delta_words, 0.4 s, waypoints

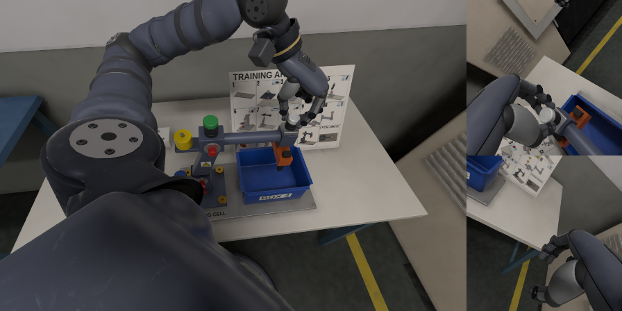R 470 397 -21, 0 100 0, 4 0 100, 41, tips 15 18 124, 23 75 125, 6 75 126, -10 40 66, -21 39 60. L 132 309 304, -4 100 -2, -97 -4 24, 15, tips 15 -30 124, 27 -60 126, 5 -61 125, -10 -43 56, -22 -42 51. Base. Head 48 56. Camera 639, 0 83 55, 100 0 0

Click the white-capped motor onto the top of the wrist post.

R right 0 close 1t501500500m500500500r500500501l500500500 L up 11 close 15t504467486i494520492m500517492r500500500l501501501 B500500500
